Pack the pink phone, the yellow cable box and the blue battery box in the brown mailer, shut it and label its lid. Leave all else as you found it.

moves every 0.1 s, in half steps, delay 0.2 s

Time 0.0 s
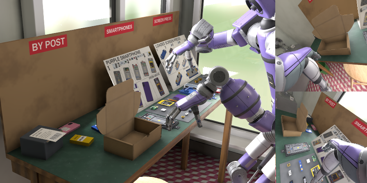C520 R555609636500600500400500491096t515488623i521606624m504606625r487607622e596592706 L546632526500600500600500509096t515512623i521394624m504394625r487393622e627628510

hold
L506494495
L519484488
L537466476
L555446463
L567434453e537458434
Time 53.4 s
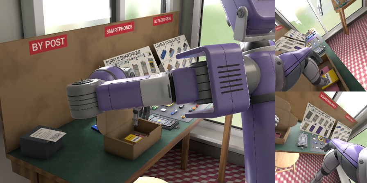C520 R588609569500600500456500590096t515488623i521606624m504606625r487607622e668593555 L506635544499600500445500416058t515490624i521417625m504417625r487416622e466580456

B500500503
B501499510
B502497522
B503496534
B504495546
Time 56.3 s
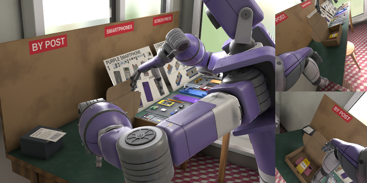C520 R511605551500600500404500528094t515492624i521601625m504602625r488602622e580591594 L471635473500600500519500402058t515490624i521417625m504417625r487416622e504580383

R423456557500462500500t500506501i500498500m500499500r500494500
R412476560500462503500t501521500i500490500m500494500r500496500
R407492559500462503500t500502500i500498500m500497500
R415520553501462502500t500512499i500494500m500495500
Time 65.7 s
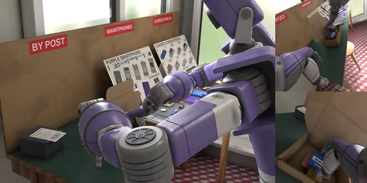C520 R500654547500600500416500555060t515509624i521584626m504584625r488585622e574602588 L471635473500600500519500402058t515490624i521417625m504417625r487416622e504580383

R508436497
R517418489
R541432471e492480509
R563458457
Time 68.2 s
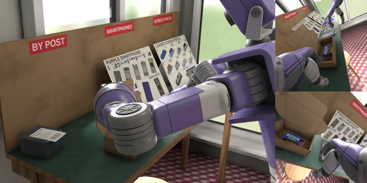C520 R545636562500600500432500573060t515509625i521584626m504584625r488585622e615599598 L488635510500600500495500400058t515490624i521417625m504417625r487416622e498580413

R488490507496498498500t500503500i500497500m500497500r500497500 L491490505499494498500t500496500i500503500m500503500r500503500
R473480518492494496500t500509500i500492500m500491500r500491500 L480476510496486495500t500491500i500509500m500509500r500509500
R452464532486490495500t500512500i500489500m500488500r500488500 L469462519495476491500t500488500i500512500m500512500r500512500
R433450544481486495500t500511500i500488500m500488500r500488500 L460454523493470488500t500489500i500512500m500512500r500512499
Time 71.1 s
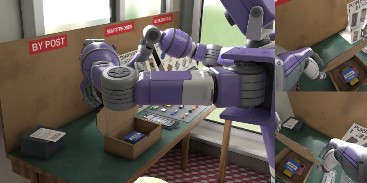C520 R502613583519591463417535544022t515528625i521565625m504565625r488566622e585584594 L469613533542591498574465443022t515471625i521435625m504434625r487434621e490570449

R496526495i500496500m500495500r500495500 L504528505m500505500
R498514497t499506500i500496500m500495500r500494500 L502514503t500495500i500505500m500505500r500505500
Rt499505500i500496500m500495500r500495500 Lt500495500i500505500m500505500r500505500
Rt500505500i500496500m500495500r500494500 L500502500t500495500i500505500m500505500r500505500
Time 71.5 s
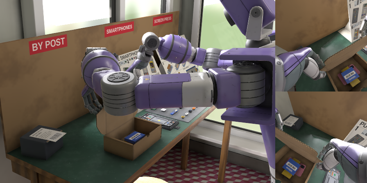C520 R501621582519591463417535544012t516533625i521561625m504561625r488561622e585588593 L470621535542591498574465442012t515466625i521439625m504439625r487439621e490574449

Rt500505500i500495500m500494500r500494500 Lt500495500i500506500m500505500r500505500
Rt500506500i500495500m500494500r500494500 Lt500495500i500506500m500506500r500505500
Rt500501499i500495500m500499499 Lt500497499i500502499m500501499r500506500
Rt500501499i500495500 Lt501490496i499504498m500502498
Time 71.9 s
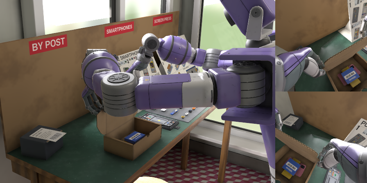C520 R501621582518591463417535544003t515538625i521556625m504555626r488554622e585588593 L470621535541591498574465442003t515462625i521444626m504444626r487445622e490574449

Rt501510497i500497499m500496498r500498499 Lt501483493i499507496m500503497
Rt502517494i500495497m500494498r500498499 Lt502481492i499509496m500504498r501503499
Rt502523492i499492496m500493498r500497499 Lr501504499
Rt502520493i499491496 Li500510496m501504498r501504498
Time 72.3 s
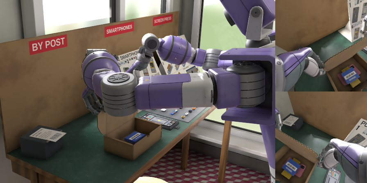C520 R501621582518591463417535544002t515537625i521554626m504554625r487552622e585588593 L470621535541591498574465442000t515461624i521445625m504445625r487448622e490574449

Ri499490496m501494497 Lt501484494
Rr501496498 L500498500
Rt501518493
R506500498500508500500 L505498496503492500500
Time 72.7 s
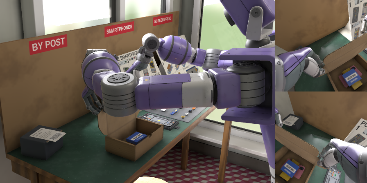C520 R501621582518591463417535544000t515540625i521555625m504553625r487551622e585588593 L470621535541591498574465442000t516460624i522445625m504446625r487449622e490574449

R511500494501518502500 L510498493503482500500e500492480
R515500491502528503500 L514500489502472503500
R520500490502536506500r500498499 L516498488504464505500
R520502490502538506500 L517500487504462505500
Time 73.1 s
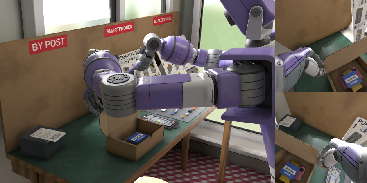C520 R502621581512592462423533554000t515540625i521554625m504553625r487551622e588589594 L472621534540592504581467451000t516460624i522445625m505446624r487449622e490573446

R517502489502538506500e520506507 L514500489505462504500
R514502492502538506500 L513500490505462504500
R514502492500538507500 L514502492506460505500
R513504490499538508500 L512502493508460504500i498508497m500503499r501503499
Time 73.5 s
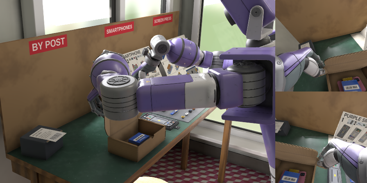C520 R505621579499593463437528572000t515540625i521554625m504553625r487552622e592591596 L475621532535592516591471471000t516460624i522446625m505446624r487448622e490573442

R513504490499538508500 L512502493508462504500
R513506490499538508500 L512504493508462504500
R511506489499538508500 L515504493510462503500
R511506489499538508500 L514506495510464503500e500504500
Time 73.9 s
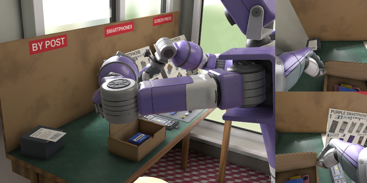C520 R507621577482592466457524587000t515540625i521554625m504553625r487551621e595593596 L477621531524592530597476496000t516460624i520446625m504446625r488448622e490575440

R511508489499538511500 L514506495511462504500
R511508489499536511500 L515506496511462504500
R510510487499538511500 L516508495512462503500
R510510487497536512500e497518490 L516510495514464502500
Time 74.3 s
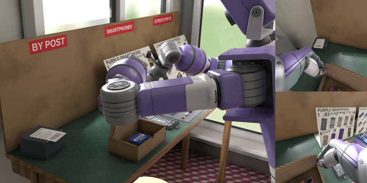C520 R510622575464590474484521596000t515540625i521554625m504553625r487551621e595598594 L480622530509590543595479524000t516461624i520447625m504446625r488448622e491577440

R512512486497536515500 L516510495515464503500
R512514486498534517500 L516512495516464505500
R509514485498534517500 L518512497516466505500m500502500
R509516485498534517500 L518514497516466505500e504522515
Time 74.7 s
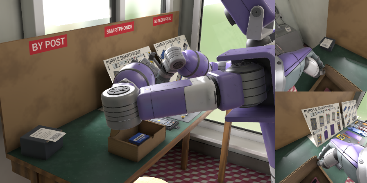C520 R511622573451585483505522597000t515539625i521553625m504553625r487551621e595601592 L483623529495585552587478543000t516461624i520447625m504446625r488449621e491580442

R511518484497532520500 L518516497519468505500e504524512
R512520483498528524500 L519520495522472509500
R514524482502526526500 L522524493523474513500e521568504
R517530482508520530500 L524528492525480519500e538600496
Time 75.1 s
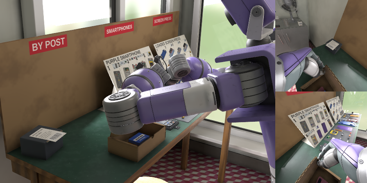C520 R514624570434575498526525593000t515539625i521553625m504553625r487550621e595609587 L487624527476575561575474561000t516461624i520447625m504446625r488449621e492586445

R518534484512512531500t499520493i499492497m500494498r501499500 L523532490525488523500e546604485
R519536483514504532500e552550475 L523534487524494527500e549592475
R519536483517500532500e565560463 L523534487522498531500e553580467
R519538485520500533500e570556456 L521536489522500531500e559574462
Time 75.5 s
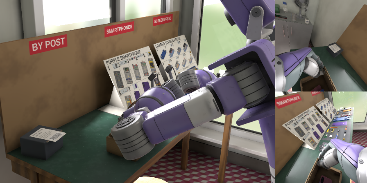C520 R518628567421560510531525592000t515539625i521553625m504553625r487551622e600614585 L490628525459560569572475565000t515461624i520446625m504446625r488448622e498602444

R519542485521500534500t501519492m501493496e572550455 L520540490523500533500e568574458
R516542488522500531500e569544455 L517540489523500533500e580576454
R514542489522498531500e566540452 L517542492522502531500e599578452
R510536490518498527500e553530457 L514534495518502527500e601566458
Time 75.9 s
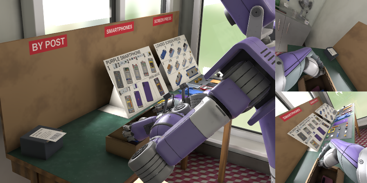C520 R522634564409538518526518595000t514539625i520554625m504553625r488552622e613626576 L494635523447537576577482562000t515461624i520446625m504446625r488448622e510618436

R507528492512498519500e539522462 L509528495513500520500e596554467
R500510497504500505500e519514475 L502510499502500506500e563532484
R496496501494500492500e505510484 L498496501494500492500e532516498
R491480505488500481500e493508485 L492480506488500481500e513510510
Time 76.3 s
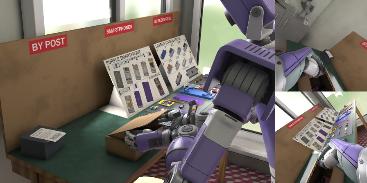C520 R524640563404520521524511597000t515539625i520554625m504553625r488552622e624632568 L496640522442519579579489560000t515461624i520446625m504446625r488448622e530631428

R488472507483498475500e483510481 L489472509483502475500e510512523
R485470509482498473500e471512479 L487468510482502473500e508512534
R483470511482500473500 L486470511482500473500i500507497r500504498
R481470512481500472500 L483470513482500471500
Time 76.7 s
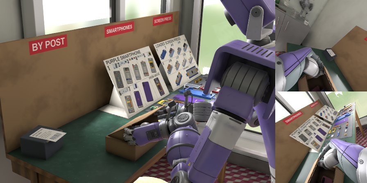C520 R522635564409538518526517595000t514539625i520553625m504553625r488552622e622635563 L494635523447537576577483562000t515461624i520446625m504446625r488448622e535635432

R480472510482498473500t500514495i500494498m501494498r500498499 L481472512484500472500t501487495i500505498m500502499r500503498
R485480509486498478500t500505498i500498499m500498499r500499500 L486478511486502478500t500496499i500502500m500501500r500501500
R489486506489500486500t500499500i500501500m500501500r500501500 L489486509491502485500t500501500i500499500m500499500r501499500
R494492502494500492500t500499500m500502500r500502500 L495492504495500491500t500502500m500499500r500499500
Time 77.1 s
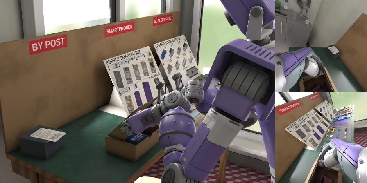C520 R519630566417555512529523593000t515539625i521554625m504553625r488552622e612635562 L491630525455554571573477564000t515461624i520446625m504446625r487448622e532635441

Rt500498500i500502500m500502500r500502500 Lt500502500i500498500m500498500r500498500
Rt500498500i500502500m500502500r500502500 L501500502t500502500i499498500m500498500r500498500
Rt500494500i500506500m500505500r500506500 Lt500505500i499494500m500494500r500494500
Rt500494500i500508500m500508500r500507500 Lt500505500i500494500m500493499r500493499
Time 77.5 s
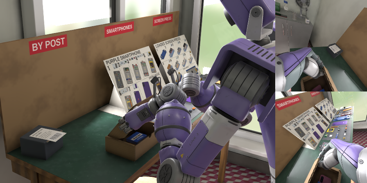C520 R518629567421560510530525592005t514537625i521556625m504556625r487555623e607634562 L491629525459559569572475565005t515463625i520443625m504443626r487444623e530634446

Ri500505500m500508500r501508499 Lm500493499r501492499
Rm500503500r500507499 Li501498500m500498500
R502500499t501500500r500502499 L502500499t500501500m500501500r500499500
R509492495m500498500 L510492493
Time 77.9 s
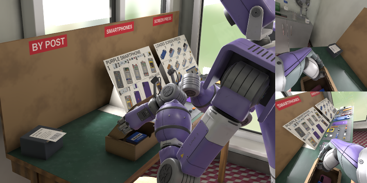C520 R518629567420560510530525592017t514531625i521563625m504564625r488564622e607634562 L491629525459559569572475565016t515468625i520437625m504436625r488436622e530634446

R519484495t500498500i500502500m500501500r500501500 L515484486498502501500t500503500i500498500m500499500r499500500
R535482513499498498500t500492499i500508500m500507500r500507500e524492522 L509488483490508510500e485490481
R545484536498494497500t500487500i500513500m500513500r500512500e545486536 L502498483481514517500e477484467
R537488548495490494500t500483500i500517500m500517500r500513500e544482542 L499506486477518523500e478484464
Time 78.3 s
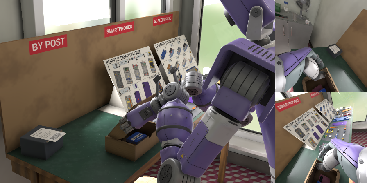C520 R521627566420560510530525592018t515530625i521564625m504564625r488565621e607634562 L493627524459559569573476564018t515469625i521437625m504437625r487436622e530634445

R518490547493486490500t500482500i500518500m500518500r500515501 L506508488475520524500e483486465
R501492534492480486500t500481500i500518500m500518500r500517500 L516508488475520524500e487488470
R492492526489474483500t500483500i500516500m500516500r500518500 L524508489477518523500e493492475
R486492521488472481500 L528508491476518521500e511504479
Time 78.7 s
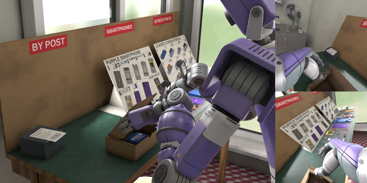C520 R527624576424566498522528594063t515508625i521587626m504586625r488585622e615630572 L494628520457564563584503554020t515471625i521436625m504435625r487435622e525630436

R483492521487472480500 L530506492476520521500e530512480
R480492520487470480500 L531508491476520521500e532512476
R477492520488472481500 L530508492477518523500
R476494518488472481500 L530508492477520523500
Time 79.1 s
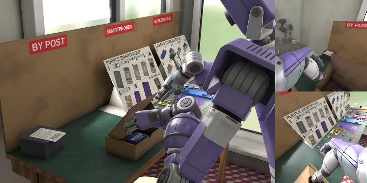C520 R524623579436574479508534594084t515497625i521596626m504596625r488597622e613625577 L500630518455568558588523541020t515471625i521436625m504435625r487435622e528631433

R475496514488472481500e469466529 L526510495477520523500
R475496514487472483500e472454536 L526512498475520524500
R474496515487472483500e472448536 L527512502475520524500t500496500i500502500m500503500r500503500
R469500512489474483500e468450530 L530518507476518521500t500494500i500504500m500505500r500505500
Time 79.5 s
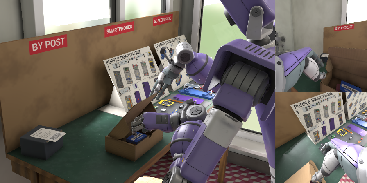C520 R520622581453579460494542590085t515497625i521597625m504596625r488597622e606619582 L506632516451570553587544522020t515471625i521436625m504435625r487435622e529631428

R460504508491478485500e459454522 L535526513477518520500i500504500m500505500r500505500
R437512500492480486500e437464503 L538534524479520521500t500495500i500505500m500505500r500505500
R414520490491482489500 L540542535477520523500t500496500i500505500m500505500r500504500
R403528481491482489500 L539548541476520521500t500499500i500501500m500501500
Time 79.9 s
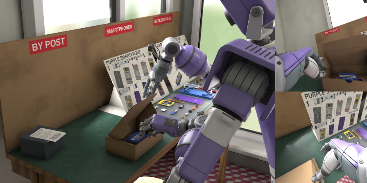C520 R510623583474579445482552583085t515497625i521597625m504596625r488597622e595607589 L514637519446570547578562498010t515465625i521440625m504441625r487441622e529631428

R402532477493482488500 L538548544476520521500t501492498i500504499m500502499e508510534
R418534465494484489500 L537546545476518521500t500499500i500502500m500501500e505510536
R437536450497488492500 L535546546476518521500t501495498i500503499m500502499e506510538
R463538438 L521542544482516516500t501492497i500505498m500503499e504508535
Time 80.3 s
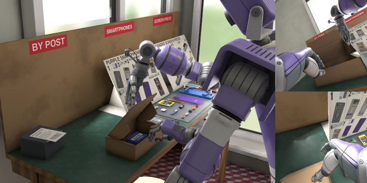C520 R493628579487577438477559578085t515497625i521597625m504596625r488597622e579601583 L521646527441569543567571478002t515460624i521443625m504443625r487443622e531633432

R484536434 L504534542490510510500t500502500i500500501m499500500e500504530
R495530444 L492524536495506504500m500499501
R498520461501498502500e501512492 L487516525t499505502i500499501
R503512478503488500500e501502502 L490508513
